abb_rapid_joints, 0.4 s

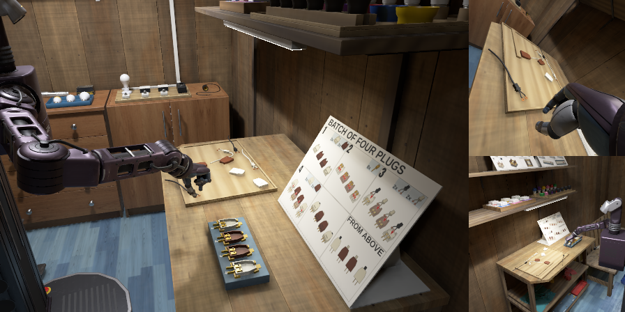R joints 63 77 -76 100 96 -35 -25, 497 -303 75, 15 4 -99, 76 63 14, 9, tips 13 24 104, 13 54 106, 6 37 62, -8 33 55, -18 33 50. Torso joints 622. Base. Camera 282 -1151 587, 33 84 -42, 93 -37 -2
MoveAbsJ [63.0,76.7,-76.5,100.5,95.9,-34.7,-25.4], vmax, fine, tool0;
g_MoveTo 8.9;
Set_thumb [12.5,24.0,104.4];
Set_index [12.5,54.2,105.8];
Set_middle [5.6,36.6,62.3];
Set_ring [-8.0,33.4,55.5];
Set_little [-17.6,32.9,49.7];
Set_torso [622.2];
Set_base [0.0,0.0,0.0];

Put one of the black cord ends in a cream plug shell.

MoveAbsJ [68.4,68.8,-82.6,109.5,68.1,-42.9,25.5], vmax, fine, tool0;
g_MoveTo 9.2;
Set_thumb [12.6,23.7,104.4];
Set_index [12.4,54.5,105.8];
Set_middle [5.6,36.6,61.6];
Set_ring [-8.0,33.3,55.4];
Set_little [-18.3,32.9,48.9];
Set_torso [621.4];
Set_base [0.0,0.1,0.0];
